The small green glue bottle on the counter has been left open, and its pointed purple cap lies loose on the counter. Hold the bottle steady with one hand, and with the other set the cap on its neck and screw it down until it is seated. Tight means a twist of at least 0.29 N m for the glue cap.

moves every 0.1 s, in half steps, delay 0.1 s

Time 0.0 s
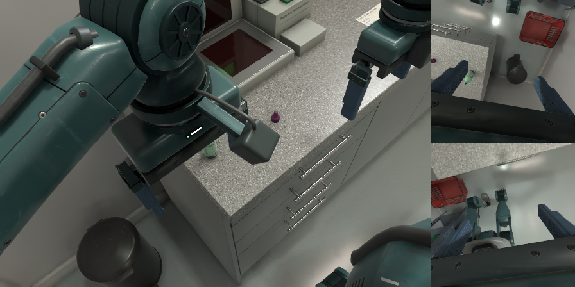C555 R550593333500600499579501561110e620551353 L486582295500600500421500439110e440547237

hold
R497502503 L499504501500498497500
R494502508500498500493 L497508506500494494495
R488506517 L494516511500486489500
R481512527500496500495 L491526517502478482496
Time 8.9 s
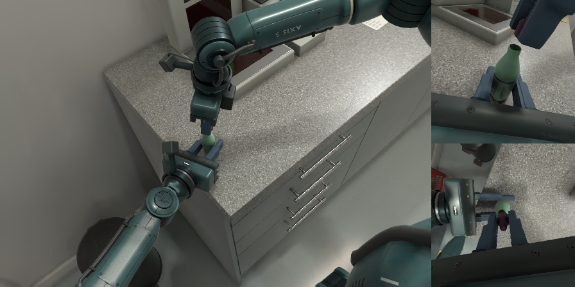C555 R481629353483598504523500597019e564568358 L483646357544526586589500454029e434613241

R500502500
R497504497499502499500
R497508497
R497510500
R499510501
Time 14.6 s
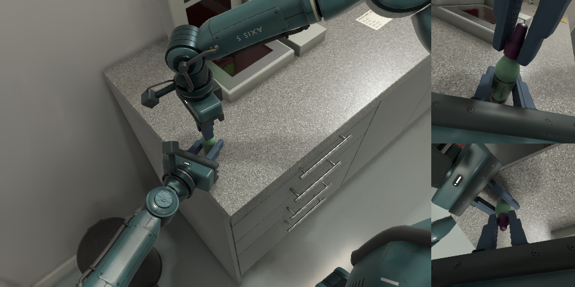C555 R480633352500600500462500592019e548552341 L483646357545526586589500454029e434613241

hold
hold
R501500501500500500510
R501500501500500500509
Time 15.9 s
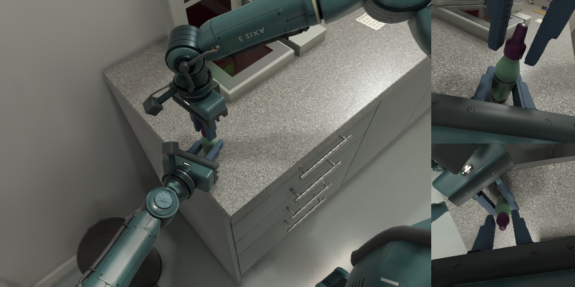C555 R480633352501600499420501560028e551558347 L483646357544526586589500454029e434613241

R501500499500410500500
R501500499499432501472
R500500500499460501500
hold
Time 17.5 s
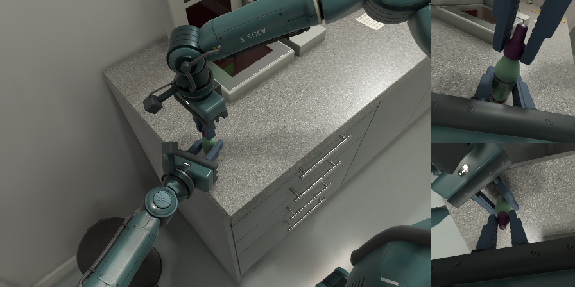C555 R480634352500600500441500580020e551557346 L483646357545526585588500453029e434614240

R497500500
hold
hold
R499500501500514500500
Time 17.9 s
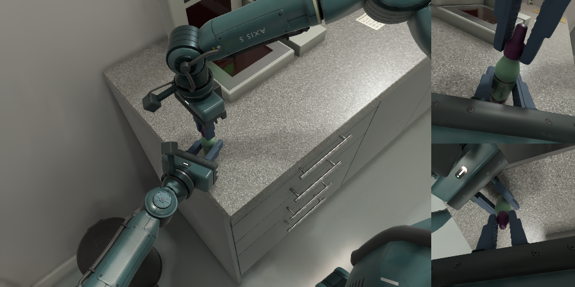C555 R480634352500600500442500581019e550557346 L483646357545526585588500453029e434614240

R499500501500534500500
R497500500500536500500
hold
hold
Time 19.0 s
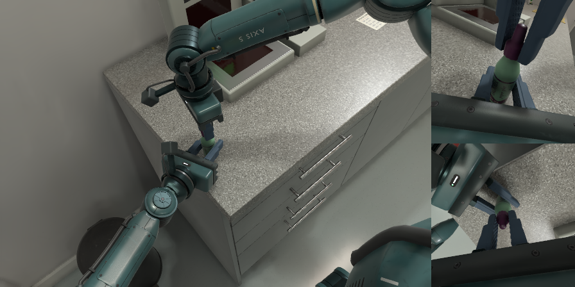C555 R480634352501600500456501590019e550556345 L483646357545526585588500453029e434614240

hold
hold
R500500500500502500525
hold
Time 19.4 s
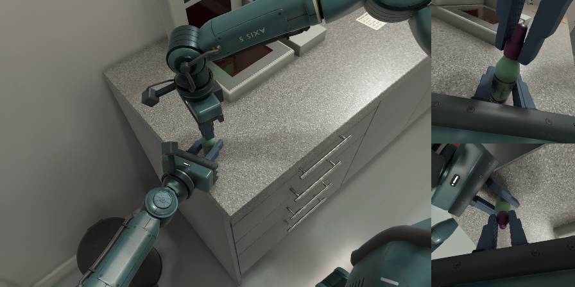C555 R480634352501600500456500590020e550556345 L483646357545526586589500453029e434614240

hold
hold
hold
hold
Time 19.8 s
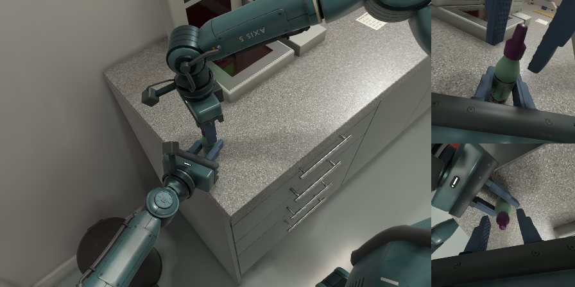C555 R480634352501600500457500590044e550556345 L483646357544526586589500454029e434613241

R500496500 L500500500500500500527
R499484499500504500500
R501464499 L499500496
R513436493 L493500487
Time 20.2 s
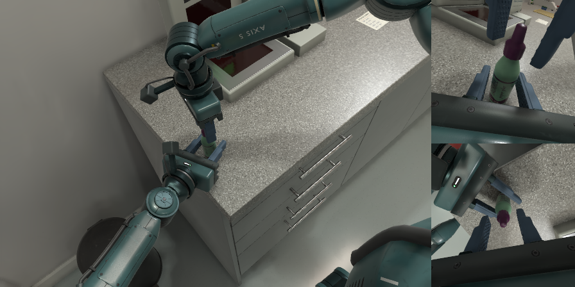C555 R480631352501600500458500591044e550555345 L483646357544526586589500454047e434614241

R529420483 L486498474
R547422474 L477492453
R558440468 L467486434
R557462467 L464476432
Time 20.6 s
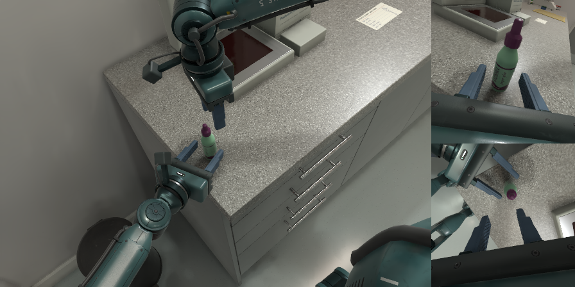C555 R488615348500600500458500591044e558546344 L479645349544526586589501454056e432613234

R548480472 L467470437
R533490482 L474466453
R519496490 L482470467
R509500497 L490478481
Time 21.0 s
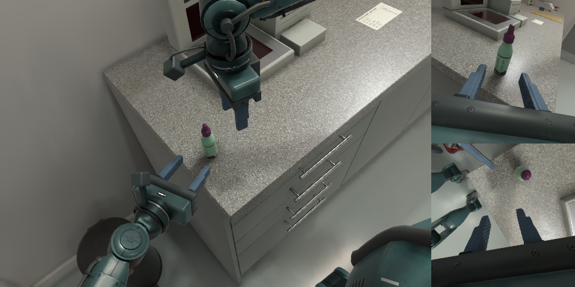C555 R497611343500600500458500591044e569538344 L472638336544526586589500454056e429608217

L496486490
R500500500 L499494496
hold
hold
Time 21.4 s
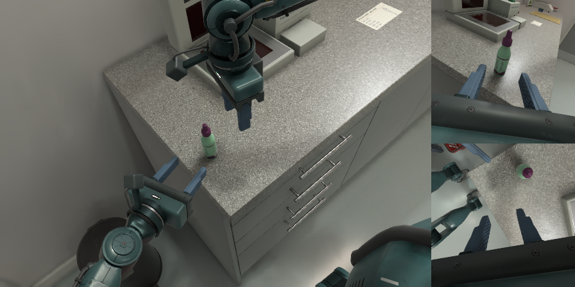C555 R497611343500600500458501591044e569538344 L472636334544526586589500454056e429607216

hold
hold
hold
hold
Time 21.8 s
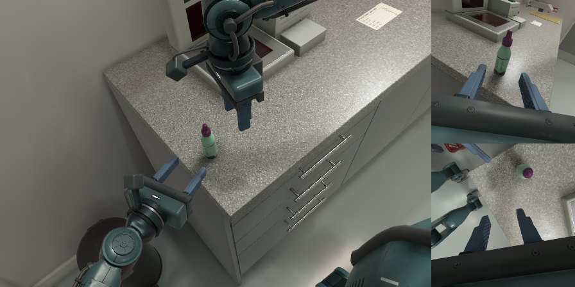C555 R497611343500600500458501591044e569538344 L472636334544526586589500454056e429607216

hold
hold
hold
hold
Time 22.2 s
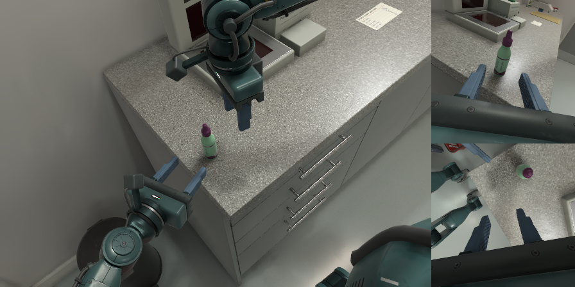C555 R497611343500600500458501591044e569538344 L472636334544526586589500454056e429607216

done
